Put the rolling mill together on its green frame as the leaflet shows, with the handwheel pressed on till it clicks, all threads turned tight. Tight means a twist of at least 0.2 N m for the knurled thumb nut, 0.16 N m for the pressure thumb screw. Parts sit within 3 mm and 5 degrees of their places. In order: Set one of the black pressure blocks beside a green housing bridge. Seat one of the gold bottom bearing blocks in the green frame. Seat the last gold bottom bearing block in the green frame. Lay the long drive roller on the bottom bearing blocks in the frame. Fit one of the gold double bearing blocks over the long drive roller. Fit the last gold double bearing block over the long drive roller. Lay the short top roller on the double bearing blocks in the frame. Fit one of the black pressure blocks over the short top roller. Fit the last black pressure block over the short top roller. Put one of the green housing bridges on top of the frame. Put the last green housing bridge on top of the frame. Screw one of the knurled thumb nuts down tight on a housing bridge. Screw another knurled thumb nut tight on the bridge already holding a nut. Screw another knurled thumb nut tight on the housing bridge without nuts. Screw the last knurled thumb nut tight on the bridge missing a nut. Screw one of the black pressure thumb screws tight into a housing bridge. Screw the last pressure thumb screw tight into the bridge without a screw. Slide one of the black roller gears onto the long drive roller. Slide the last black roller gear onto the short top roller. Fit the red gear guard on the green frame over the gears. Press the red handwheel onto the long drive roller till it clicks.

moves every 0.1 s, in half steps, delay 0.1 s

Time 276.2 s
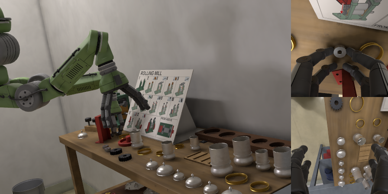C510 R475564550520598495585485551126t518426647i518574647m482574647r482426647e396537571 L447605664492599494562500422023t519520646i518481647m482489647r482514646e375536665

Lm500505500r500496500
Lm500505500r500496500
Lr500495500
Lr500495500
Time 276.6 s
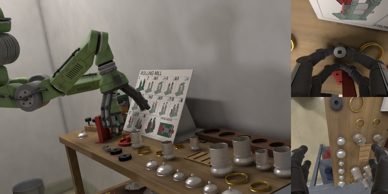C510 R475564550520598495585485551126t518426647i518574647m482574647r482426647e396537571 L447605664492599494562500422023t519520646i518481647m482494647r482510646e375536665

Lr500495500
Lt500489497i500516494m500516492r500485493
Lt500476489i500534482m500534477r500469479
Lt500466480i500546467m500545460r500457462
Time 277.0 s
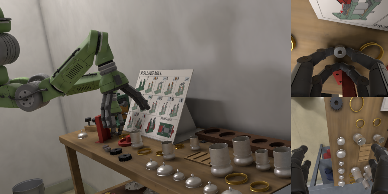C510 R475564550520598495585485551126t518426647i518574647m482574647r482426647e396537571 L447606664492599494562500422019t519518646i518484646m482495647r482506647e375536665

L497498501i500545468m500545460
L497496501t499467480i500545468r500457463
L497488501r500458464
L497482501t500468481
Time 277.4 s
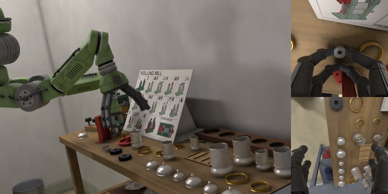C510 R475564550520598495585485551126t518426647i518574647m482574647r482426647e396537571 L447605664491599493562500422016t518516645i518484645m482496646r482505645e375536665

L497470501
L497460501
L497456501
L497462501500498500500
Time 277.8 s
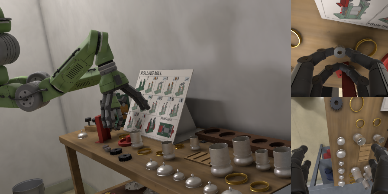C510 R475564550520598495585485551126t518426647i518574647m482574647r482426647e396537571 L447598664492599493562500422016t519516645i518484645m482496646r482505645e375534665

L497474501
L497488501500500500500
hold
hold
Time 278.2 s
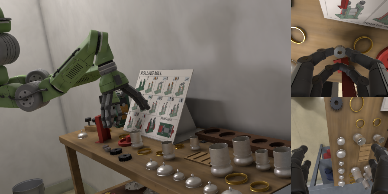C510 R475564550520598495585485551126t518426647i518574647m482574647r482426647e396537571 L447594664492599494563500422016t519516645i518484645m482496646r482505645e375531665

L508486517
L517470536500502500500
L526452554e534474525
Re503500499 L530444566500502500500e539478531
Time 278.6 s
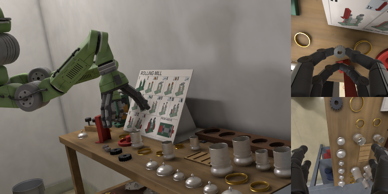C510 R475564550520598495585485551126t518426647i518574647m482574647r482426647e396537571 L450590669491599494562500422016t519516645i518484645m482496646r482505645e377529666

L525448566500502500500e535474531
L516458555e525472527
L497478532e506486516
L479498513e488506507
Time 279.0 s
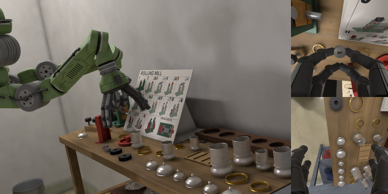C510 R475564550520598495585486551126t518426647i518574647m482574647r482426647e396537571 L455581682491599493561500421016t519516645i518484645m482496646r482505645e384523672

L456516501500500500500e465526498
L436528498e446534494
Re502500501 L426526510499498502500e436528498
L422516526499496502500
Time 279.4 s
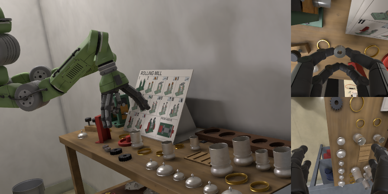C510 R475564549520598495585486551126t518426647i518574647m482574647r482426647e396537571 L445585682492599493561500421016t519516645i518484645m482496646r482505645e376527672

L425502550
L429488568500498500500
L438474581500496500500
L446464587e476494528
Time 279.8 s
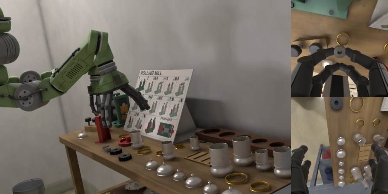C510 R475564550520598495585485551126t518426647i518574647m482574647r482426647e396537571 L430584694492599493563499423016t519516645i518484645m482496646r482505645e363530674

L454458589502498501500
L461456589502498501500
L473454583502498501500
L486456570502498501500
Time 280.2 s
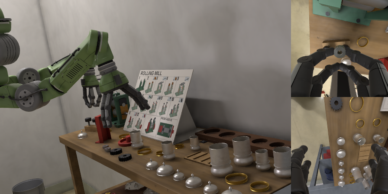C510 R475564550520598495585485551126t518426647i518574647m482574647r482426647e396537571 L421575713493599493565499424016t519516645i518484645m482496646r482505645e358527681

L511456556
L533456544
L555454533e557462534
L567456522e563464531
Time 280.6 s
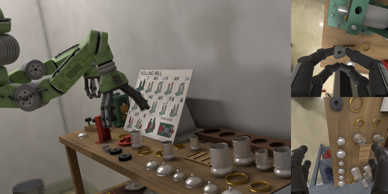C510 R475564550520598495585485551126t518426647i518574647m482574647r482426647e396537571 L425566724492599493565500424016t519516645i518484645m482496646r482505645e364520688

L557466512
L537480506
L516502501
L503516499
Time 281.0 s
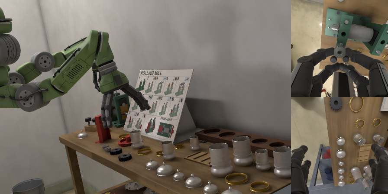C510 R475564550520598495585486551126t518426647i518574647m482574647r482426647e396537571 L436561727492599493565500424016t519516645i518484645m482496646r482505645e375513693

L497516501
hold
L497500501501500498500
hold
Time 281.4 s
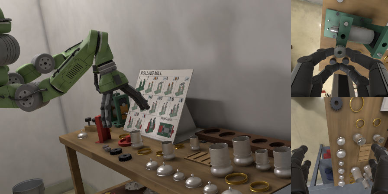C510 R475564550520598495585485551126t518426647i518574647m482574647r482426647e396537571 L437563727492599494565500424016t519516645i518484645m482496646r482505645e375515693

hold
L498500499496500502500
L499500497495500504500
hold
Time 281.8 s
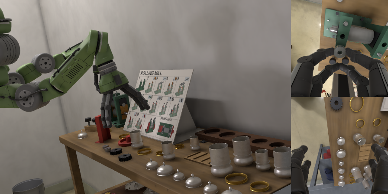C510 R475564550520598495585485551126t518426647i518574647m482574647r482426647e396537571 L437563727491599492565500424016t519516645i518484645m482496646r482505645e376514693

hold
hold
hold
L496504499
L496508499
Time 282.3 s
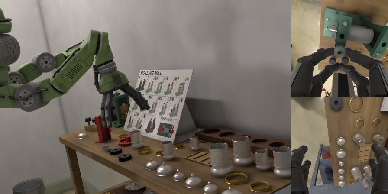C510 R475564550520598495585485551126t518426647i518574647m482574647r482426647e396537571 L437564727491599492565500424016t519516645i518484645m482496646r482505645e376514694

L496510499
L497508501
L498506499499500502500
hold
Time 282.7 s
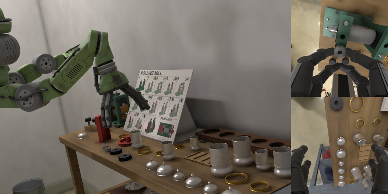C510 R475564550520598495585485551126t518426647i518574647m482574647r482426647e396537571 L437566727491599492565500424016t519516645i518484645m482496646r482505645e376515694

L497500501500500500500
hold
L496500499500504500500
L494500501501524498500
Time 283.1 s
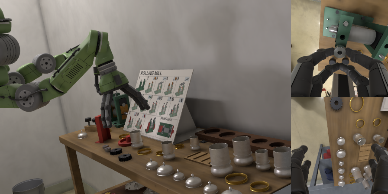C510 R475564550520598495585485551126t518426647i518574647m482574647r482426647e396537571 L437566727490599492565500424016t519516645i518484645m482496646r482505645e376515694

L492500504503550495500
L492500509502578497500
L494500513501600498500
L495498514500610500500e504514498
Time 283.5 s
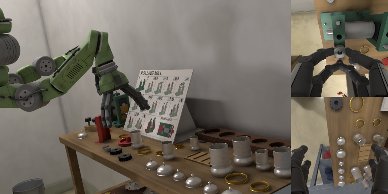C510 R475564550520598495585485551126t518426647i518574647m482574647r482426647e396537571 L436566728490599497535500406016t519516645i518484645m482496646r482505645e376518693

L498498513500612500500e502506497
L503500514500612500500e499506497
L504498512500612500500e498508496
L508498510500614500500
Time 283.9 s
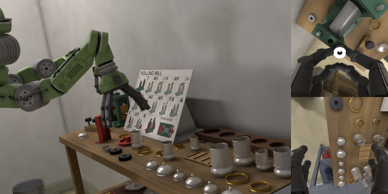C510 R475564550520598495585485551126t518426647i518574647m482574647r482426647e396537571 L436566731491599505455500410016t519516645i518484645m482496646r482505645e376521692

L509500508500614500500
L511498505500612500500
L512498501500612500500
L511500498500614500500
